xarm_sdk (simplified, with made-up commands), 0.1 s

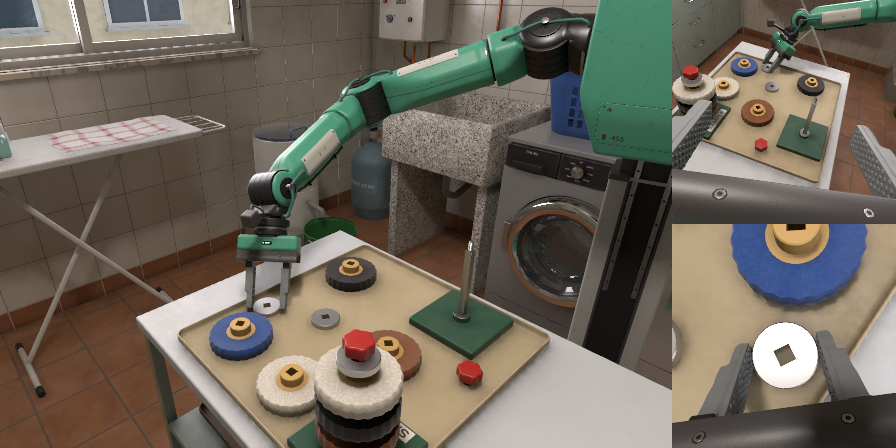R 672 -526 21, 46 27 -84, 50 -86 0, 51. L 592 78 392, 5 -93 -36, -100 -4 -4, 110. Base. Camera 1185 -3 533, -73 -52 -44, -58 82 -1
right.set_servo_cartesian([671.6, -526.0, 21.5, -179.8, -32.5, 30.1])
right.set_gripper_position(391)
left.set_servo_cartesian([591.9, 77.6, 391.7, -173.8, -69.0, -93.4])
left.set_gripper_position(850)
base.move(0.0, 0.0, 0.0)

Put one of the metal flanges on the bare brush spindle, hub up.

right.set_servo_cartesian([667.9, -521.9, 26.8, -179.7, -32.4, 30.6])
right.set_gripper_position(314)
left.set_servo_cartesian([591.8, 77.6, 391.7, -173.7, -69.0, -93.6])
base.move(0.1, 0.1, 0.0)
